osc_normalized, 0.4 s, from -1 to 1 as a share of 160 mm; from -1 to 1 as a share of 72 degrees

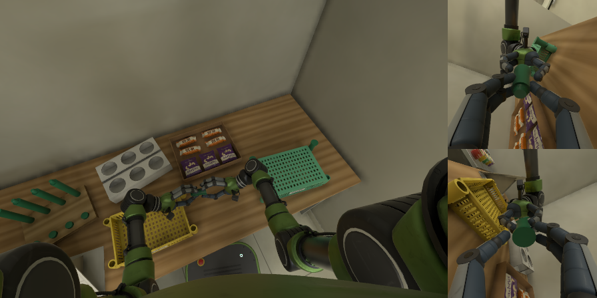R 385 31 149, -9 100 5, 34 -1 94, 40, tips 0 -29 145, 12 28 146, -12 28 146. L 383 72 150, 23 -97 -4, -33 -4 -94, 17, tips 0 17 145, 12 -19 147, -12 -15 146. Base. Camera 99 -9 973, 50 -7 -86, -14 -99 0

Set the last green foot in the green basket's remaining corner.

[0.000, 0.000, 0.000, 0.000, 0.000, 0.000, 0.56, 0.000, 0.029, 0.000, 0.000, -0.028, 0.000, 0.000, -0.028, 0.000, 0.000, 0.000, 0.000, 0.000, 0.000, 0.000, 0.97, 0.000, 0.000, 0.000, 0.000, 0.000, 0.000, 0.000, 0.000, 0.000, 0.000, 0.000, 0.000]
